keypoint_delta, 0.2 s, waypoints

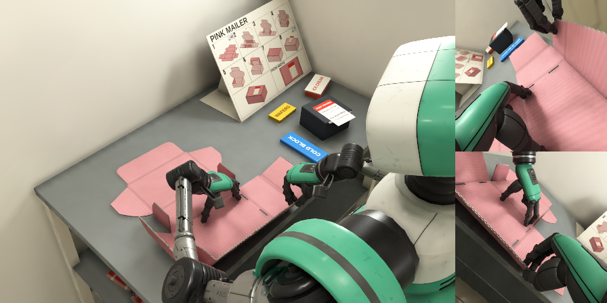R 179 920 826, -2 100 2, -82 -3 57, 1, tips 16 38 124, 23 56 126, 6 53 125, -10 40 65, -21 39 59. L -16 968 848, -1 100 6, -72 3 -69, 96, tips 15 14 122, 24 -106 124, 7 -107 125, -10 -40 66, -22 -39 59. Base. Camera 983, 0 67 74, 100 0 0

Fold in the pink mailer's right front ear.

R499501502497501502504501497t506543473i495474487m498480486r500500497l500500498 L499513500505500502496501494t499494501i500500500m497499501r500500500l500499499 B500500500
